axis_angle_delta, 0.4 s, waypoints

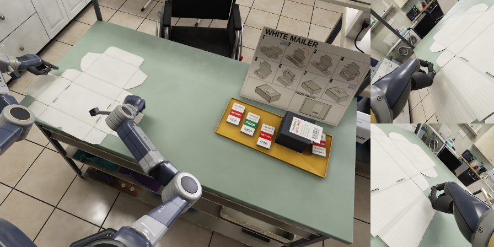R 609 62 878, 17 5 -98, 95 26 18, 0, tips 33 78 94, 28 106 124, 5 40 64, -10 37 59, -22 38 55. L 631 514 877, 17 -5 -98, -95 25 -17, 0, tips 33 -78 95, 28 -107 124, 6 -40 64, -10 -38 58, -22 -37 55. Base. Camera 118 -330 1753, 51 17 -84, 38 -92 4

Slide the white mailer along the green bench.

right position: -0.1 0.0 -0.7; thumb: 0.0 0.0 0.0; index: 0.0 0.3 -0.3; middle: 0.0 0.0 0.0; ring: 0.0 0.0 0.0; little: 0.0 0.0 0.0
left position: -0.1 0.0 -0.7; thumb: 0.0 0.0 0.0; index: 0.1 -0.4 -0.3; middle: 0.0 0.0 0.0; ring: 0.0 0.0 0.0; little: 0.1 0.1 0.0
base: 0.0 0.0 0.0
